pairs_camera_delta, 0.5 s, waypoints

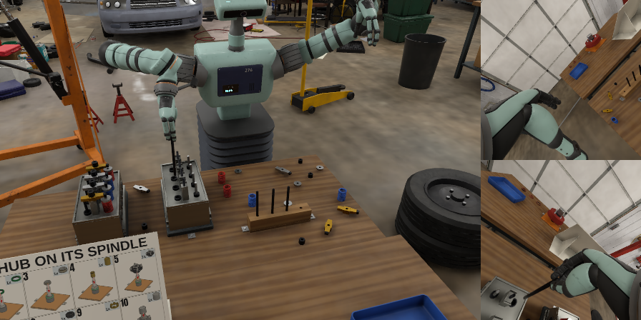R -195 -67 1044, 0 85 53, 0 53 -85, 0, tips 13 34 104, 21 46 106, 5 42 105. L 390 -385 1166, 1 85 53, -25 -51 82, 81, tips 13 10 103, 18 -89 104, 3 -90 105. Base. Camera 834, -1 -85 -53

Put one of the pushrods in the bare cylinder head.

R: position x=-4 y=+98 z=+65 thumb thumb_x=+0 thumb_y=+5 thumb_z=-2 index index_x=-1 index_y=-4 index_z=-1 middle middle_x=+0 middle_y=+0 middle_z=-1 | L: position x=+0 y=+0 z=+0 | base forward=+0 left=+0 turn_left=+0.0
